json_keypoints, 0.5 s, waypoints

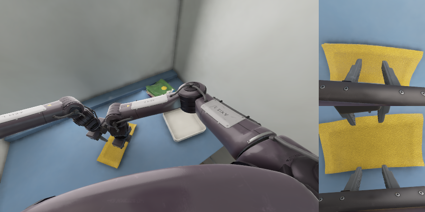R 361 159 69, 8 15 -99, 90 -44 0, 44. L 408 258 69, -8 -15 -99, 90 -44 0, 44. Base. Camera 128 -9 693, 59 -10 -80, -16 -99 0
{"right": {"points": [352.0, 141.3, 187.2, 332.5, 173.5, 68.8, 389.6, 145.4, 68.9]}, "left": {"points": [417.5, 276.5, 187.4, 436.9, 244.2, 69.1, 379.6, 271.9, 69.3]}, "base": [0.0, 0.0, 0.000]}

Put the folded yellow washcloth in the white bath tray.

{"right": {"points": [355.2, 143.2, 142.1, 329.1, 174.7, 23.2, 396.0, 141.7, 23.2]}, "left": {"points": [418.7, 272.1, 143.0, 444.7, 240.3, 24.3, 377.7, 273.3, 24.2]}, "base": [0.0, -0.1, 0.000]}
